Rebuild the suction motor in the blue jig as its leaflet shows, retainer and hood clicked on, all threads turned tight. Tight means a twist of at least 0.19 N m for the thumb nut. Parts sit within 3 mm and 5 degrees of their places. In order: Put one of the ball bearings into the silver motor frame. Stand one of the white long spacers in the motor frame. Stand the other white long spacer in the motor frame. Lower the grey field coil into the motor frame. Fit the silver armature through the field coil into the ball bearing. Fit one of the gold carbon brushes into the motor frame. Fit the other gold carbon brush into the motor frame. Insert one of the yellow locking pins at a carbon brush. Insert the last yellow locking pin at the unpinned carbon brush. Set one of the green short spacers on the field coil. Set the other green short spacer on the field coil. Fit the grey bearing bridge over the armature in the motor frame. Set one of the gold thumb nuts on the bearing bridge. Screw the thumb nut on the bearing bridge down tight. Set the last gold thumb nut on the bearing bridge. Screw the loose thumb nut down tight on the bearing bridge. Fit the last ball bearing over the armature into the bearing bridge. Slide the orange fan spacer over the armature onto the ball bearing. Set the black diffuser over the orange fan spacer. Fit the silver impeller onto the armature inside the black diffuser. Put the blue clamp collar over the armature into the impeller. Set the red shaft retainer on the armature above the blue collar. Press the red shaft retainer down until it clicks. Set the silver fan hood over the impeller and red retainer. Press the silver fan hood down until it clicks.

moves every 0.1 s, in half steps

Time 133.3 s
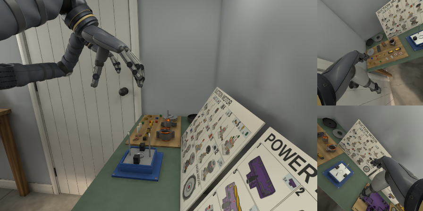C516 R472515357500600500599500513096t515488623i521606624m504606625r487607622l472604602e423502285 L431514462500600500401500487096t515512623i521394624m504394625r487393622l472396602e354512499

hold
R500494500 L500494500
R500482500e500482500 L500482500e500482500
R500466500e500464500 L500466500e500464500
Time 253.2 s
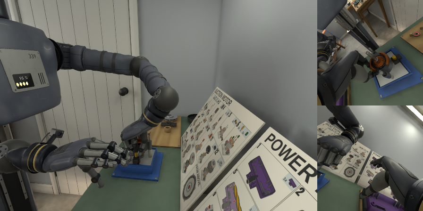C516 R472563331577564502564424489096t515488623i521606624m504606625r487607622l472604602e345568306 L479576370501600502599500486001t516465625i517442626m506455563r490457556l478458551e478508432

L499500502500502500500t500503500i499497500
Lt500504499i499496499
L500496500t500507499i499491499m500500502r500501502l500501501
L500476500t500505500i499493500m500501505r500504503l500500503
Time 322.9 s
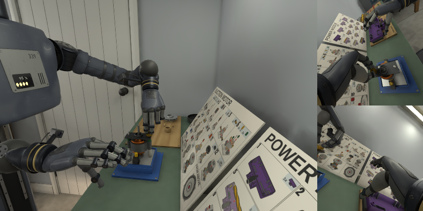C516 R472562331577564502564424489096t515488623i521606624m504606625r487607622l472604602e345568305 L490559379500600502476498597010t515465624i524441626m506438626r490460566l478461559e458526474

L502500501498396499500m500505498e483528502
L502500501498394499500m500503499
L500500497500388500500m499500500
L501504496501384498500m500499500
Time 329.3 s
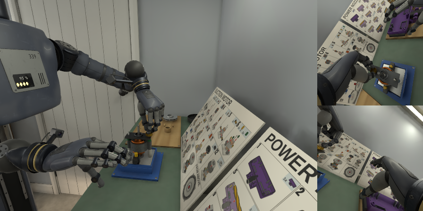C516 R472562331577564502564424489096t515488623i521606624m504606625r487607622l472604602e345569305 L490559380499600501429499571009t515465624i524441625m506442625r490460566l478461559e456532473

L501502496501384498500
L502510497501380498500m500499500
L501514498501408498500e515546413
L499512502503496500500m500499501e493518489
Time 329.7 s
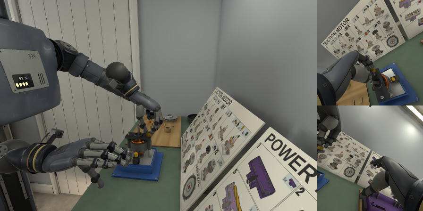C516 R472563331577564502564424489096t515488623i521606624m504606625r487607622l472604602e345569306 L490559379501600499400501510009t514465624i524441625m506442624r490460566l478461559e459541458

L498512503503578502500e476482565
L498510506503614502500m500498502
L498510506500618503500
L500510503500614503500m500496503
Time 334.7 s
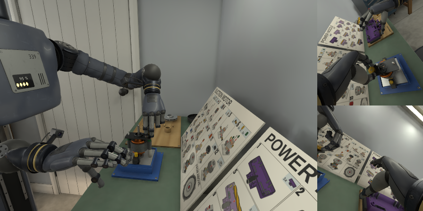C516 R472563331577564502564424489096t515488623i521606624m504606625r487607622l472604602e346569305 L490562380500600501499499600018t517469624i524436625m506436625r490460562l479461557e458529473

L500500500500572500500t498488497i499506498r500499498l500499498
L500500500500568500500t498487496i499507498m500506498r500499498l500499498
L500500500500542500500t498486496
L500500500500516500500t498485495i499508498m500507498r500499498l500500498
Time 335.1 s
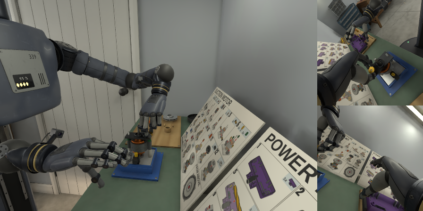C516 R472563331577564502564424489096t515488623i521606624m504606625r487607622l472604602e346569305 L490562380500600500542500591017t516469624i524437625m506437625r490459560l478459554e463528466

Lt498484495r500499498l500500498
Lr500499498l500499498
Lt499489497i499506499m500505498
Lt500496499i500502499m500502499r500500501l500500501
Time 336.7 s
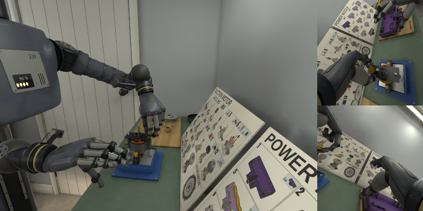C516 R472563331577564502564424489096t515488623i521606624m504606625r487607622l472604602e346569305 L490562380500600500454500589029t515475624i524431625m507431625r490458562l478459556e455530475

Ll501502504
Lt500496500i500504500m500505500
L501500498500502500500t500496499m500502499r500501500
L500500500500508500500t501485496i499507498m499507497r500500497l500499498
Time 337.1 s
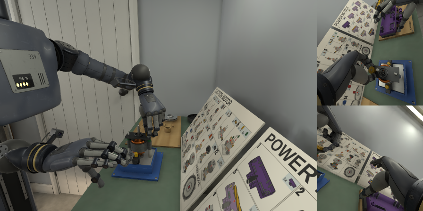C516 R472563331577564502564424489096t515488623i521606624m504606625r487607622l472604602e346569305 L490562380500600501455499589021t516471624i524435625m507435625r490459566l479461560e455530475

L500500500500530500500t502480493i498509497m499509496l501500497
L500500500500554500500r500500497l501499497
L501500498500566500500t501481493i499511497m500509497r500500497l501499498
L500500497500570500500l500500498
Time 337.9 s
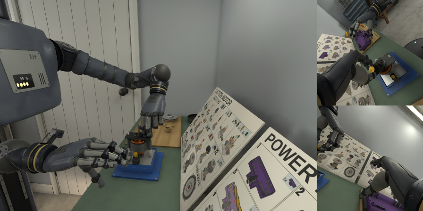C516 R472563331577564502564424489096t515488623i521606624m504606625r487607622l472604602e346569305 L490562380500600500529500596015t518468623i524436625m505439624r491460559l479460554e461528468

Lt498474489i498514495l500499498
Lt497475490i498513496
Lt497482494i498510497m501507497
Lt499494498i499503499m500502499
L497500500500492500500t500501500i500499500m500499500r500500501l500500501
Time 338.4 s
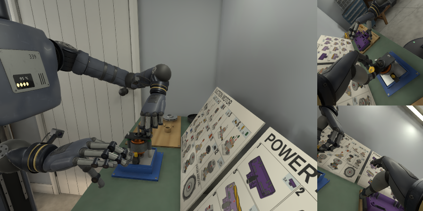C516 R472563331577564502564424489096t515488623i521606624m504606625r487607622l472604602e346569305 L490562380500600500530500595016t518468624i524436625m505438624r490459557l478459552e462528468

L497502500500456500500t500502500i500498500m500498500
L499502502500420500500t500503500i500497500m500497500
L499500502500402500500i500496500m500497500
L499500502500404500500i500496500m500498500
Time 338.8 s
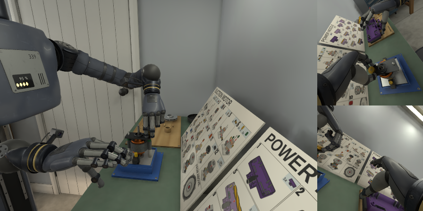C516 R472562331577564502564424489096t515488623i521606624m504606625r487607622l472604602e346569305 L490562380500600501482499598023t518472624i524434625m505434625r490459558l478459553e457529475

L501500498498438499500t500501500
L501500498498474499500i500500501
Lt500501500i500501500m500499500r500500501l501501501
hold
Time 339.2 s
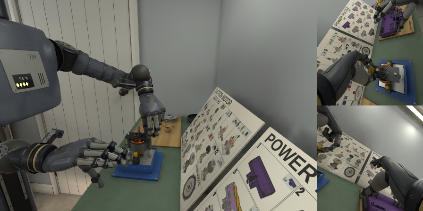C516 R472563331577564502564424489096t515488623i521606624m504606625r487607622l472604602e346569305 L490562380500600500455500589025t518473624i524432625m505433625r490459558l478459553e455530476

Lt497499501i500503500m501502501r500501508l501502507
L500500500500502500500t497498501i500504501m501504501
Lt497497500
L500500500500502500500t499496499i499502499m500503499l500500501
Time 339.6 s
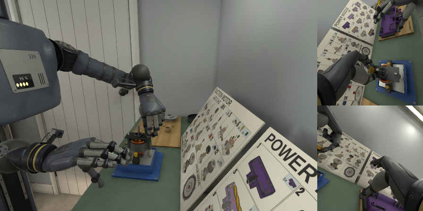C516 R472563331577564502564424489096t515488623i521606624m504606625r487607622l472604602e346569305 L490562380500600500456500590021t516471624i524435626m506436626r490460566l479461560e455530476

L500502500502506501500t501483495i498508497m500508496r500499498l500499498
L500502500502526501500t503473490i498513495m499513494r500500497l501500497
L500500500500550500500t503468486i498516494m499515492r500500497l501500497
L500500500500564500500m499515493r500500497l501500497
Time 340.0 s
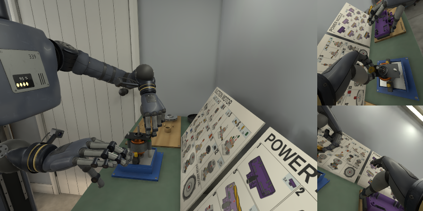C516 R472563331577564502564424489096t515488623i521606624m504606625r487607622l472604602e346569305 L490562380500600501473499596015t517468624i524436625m505438624r490460563l479461557e456529475

L500500500500568500500i498517494m500515493r500500497
L500500500500570500500m501514494r500500497l500500498
L498500499500566500500t498471487r500500497l500500498
L498500499500544500500t496475490i497514496m501511496l500499498
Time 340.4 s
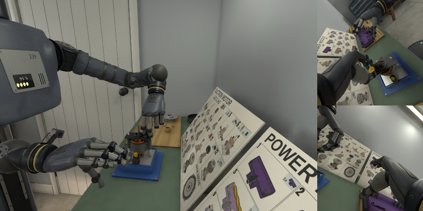C516 R472563331577564502564424489096t515488623i521606624m504606625r487607622l472604602e346569305 L491562380500600500521500598014t521467623i525436625m506439624r490460560l479461554e461528470

L497500500500518500500t494479492i497511497m500509497r500499497l500499498
Lt493483494i498509498m500506498l500499498
Lt492488496i499507498m500504498
L497500500t493492498i499505499m500503499r500499499
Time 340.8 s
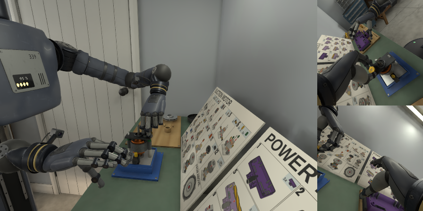C516 R472563331577564502564424489096t515488623i521606624m504606625r487607622l472604602e346569305 L491562380500600500529500596016t518468624i524436625m506438625r490459557l478459552e462528469

Lt498497499i500502499m500501499r500499500
Lt502499500i500499500m501500500r500500501l500500501
Lt502501500i500498500m500498500
L499498502t501502500i500497500m500497500
L499480502t501503499i500496500m500496500e505484504
L499458502t498507500i500494500m500492500r500500502l501501502
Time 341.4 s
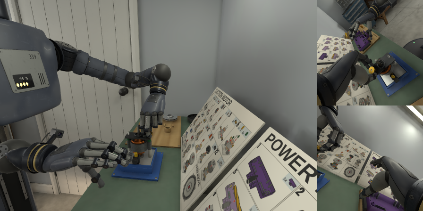C516 R472563331577564502564424489096t515488623i521606624m504606625r487607622l472604602e346569305 L490561380500600500529500596023t520471624i524432625m506434625r490459558l478459553e462526469

L499444514500492500500t497506500i500497500m501493500r500500504l501502503
L498444534500482500500t496505501m501496500r500501503l501502503
L496464566500468500500r500500502l501502503
L494492592500458500500m500501500r500500502l500500502
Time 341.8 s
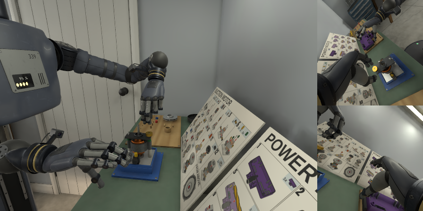C516 R472563331577564502564424489096t515488623i521606624m504606625r487607622l472604602e345569305 L490550387500600500516500599034t516478625i524429625m507428625r490460562l479462556e459521476

L493514606500448500500t499500500l500500502
L494522607500442500500r500500502
L492528603500438500500r500500502l500500502
L492530601500434500500
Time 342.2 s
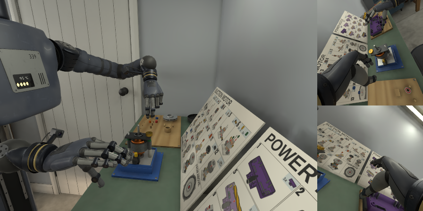C516 R472563331577564502564424489096t515488623i521606624m504606625r487607622l472604602e346569305 L489554410500600500475500597034t515478625i524429625m506429625r491459564l479462558e439516496

L493530599500432500500r500500502l500499501
L494528597500432500500
L495526593500432500500
L495526590500432500500
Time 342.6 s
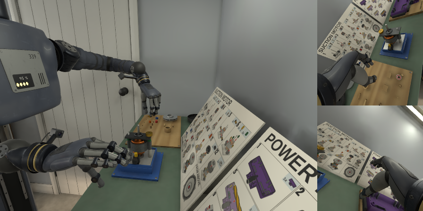C516 R472562331577564502564424489096t515488623i521606624m504606625r487607622l472604602e346569305 L487560430500600500431500573034t515478625i524429625m506429625r491459566l479461559e418504507

L495526590500430500500
L495526590500430500500
L495528590500430500500
L495526590500430500500
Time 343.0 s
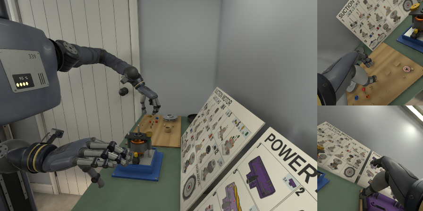C516 R472563331577564502564424489096t515488623i521606624m504606625r487607622l472604602e345569305 L486566450500600500405500530034t515478625i524429625m506429625r491459566l479461559e407492510

L495528593500430500500
L496528596500430500500
L493528599502432501500
L493528602503432500500
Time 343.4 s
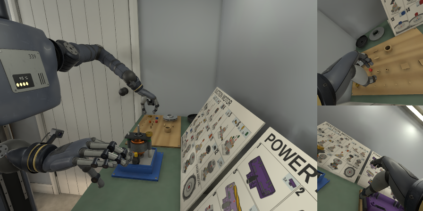C516 R472563331577564502564424489096t515488623i521606624m504606625r487607622l472604602e345569305 L485572470500600500402500480034t515478625i524429625m506429625r491459566l479461559e403488510

L495530603501436498500
L495530603500440500500
L493530602500448500500e500508500
L494528595500456500500e496510502
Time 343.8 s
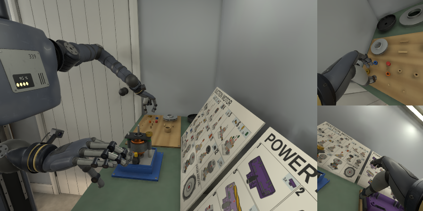C516 R472563331577564502564424489096t515488623i521606624m504606625r487607622l472604602e345568305 L484579492500600500420500440034t515478625i524429625m506429625r491459566l479461559e403488510

L496522576500468500500
L496514553502478501500
L499508527
hold
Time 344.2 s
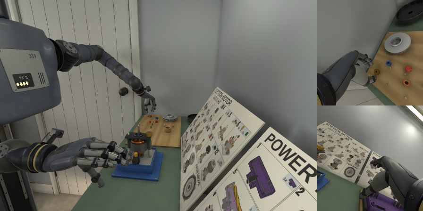C516 R472563331577564502564424489096t515488623i521606624m504606625r487607622l472604602e345568306 L483582505500600500432500427034t515478625i524429625m506429625r491459566l479461559e403489510

L500500500
hold
Li500499500m500499500
L500512500500498500500
L500524497
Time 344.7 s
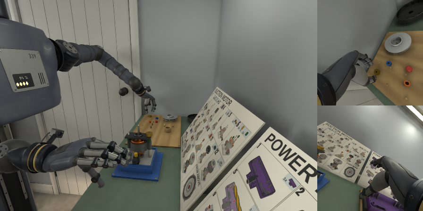C516 R472563331577564502564424489096t515488623i521606624m504606625r487607622l472604602e345568306 L483583505500600500432500427034t515478625i524428625m506428625r491459566l479461559e403490510

L500530497
L501528498
L500526500
L500524500
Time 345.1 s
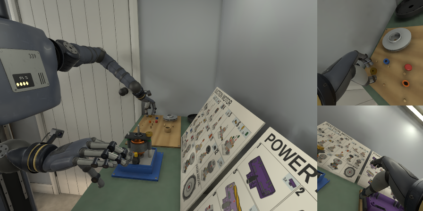C516 R472563331577564502564424489096t515488623i521606624m504606625r487607622l472604602e345568306 L483589505500600500432500426035t515478625i524428625m506428625r491459566l479461559e406493510

L500516497
hold
Lt501501500
hold
Lt501497500i500503500m500503500
L499502502t501489500i500512500m500512500
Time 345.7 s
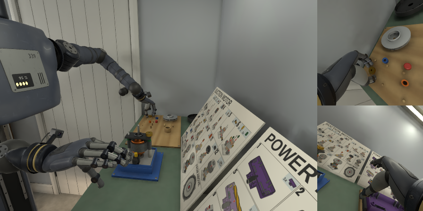C516 R472563331577564502564424489096t515488623i521606624m504606625r487607622l472604602e345568306 L483590504500600500432500427034t514477624i524428625m506428625r491459566l479461559e406494510

L499500502t501495499i499503499m500502499
L502500501500502500500t501487497i499506498m500505498r499500497l500500498
Lt502482495i499508498m499507497l501500497
Lr500500497
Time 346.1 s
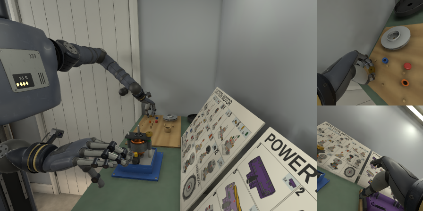C516 R472563331577564502564424489096t515488623i521606624m504606625r487607622l472604602e345568306 L483591504500600500431500427018t515468623i524435625m506435624r490459564l479461558e406493510

Lt501486496i499509498r500500497l501499497
L498500499501502498500
L498498499r500500497l500500498
L499484494r500500497l500500498
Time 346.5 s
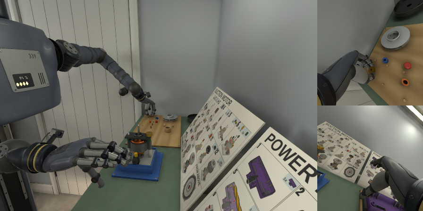C516 R472563331577564502564424489096t515488623i521606624m504606625r487607622l472604602e345568306 L483590504500600501431501428017t516468624i524436625m505436624r490460561l479460555e406493510

L502466484
L505456455500508500500r500499497l500499498
L507456424499518502500
L507458404499526502500
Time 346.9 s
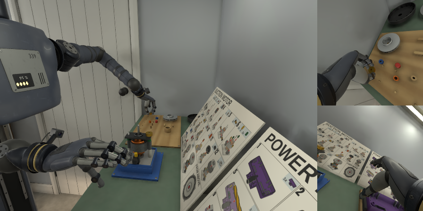C516 R472562331577564502564424489096t515488623i521606624m504606625r487607622l472604602e345568306 L484582495500600500427500432017t515468624i524436625m505436624r490459557l478459552e405491510

L508460397500532500500r500499499l500499499
L506462395500536500500
L505464394500538500500
L503464393500540500500m501506498r499499499
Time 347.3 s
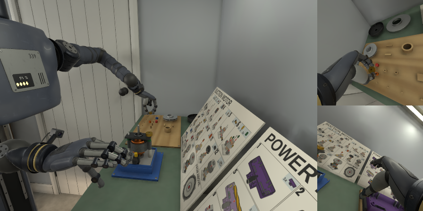C516 R472563331577564502564424489096t515488623i521606624m504606625r487607622l472604602e345568306 L485574473500600501412500453017t515468624i524436625m505436624r490458557l478458551e407493510

L503464393500542500500
L500464393499544502500
L497464394499546502500
L493462395498548499500
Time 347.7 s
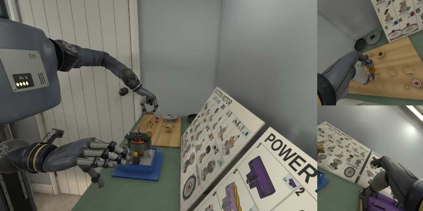C516 R472563331577564502564424489096t515488623i521606624m504606625r487607622l472604602e345568306 L485566450500600501401500483017t515468624i524436625m507436625r490457556l478458551e413499509

L489462394498548499500
L486464395499546502500
L486464395499546502500
L483464395500546500500
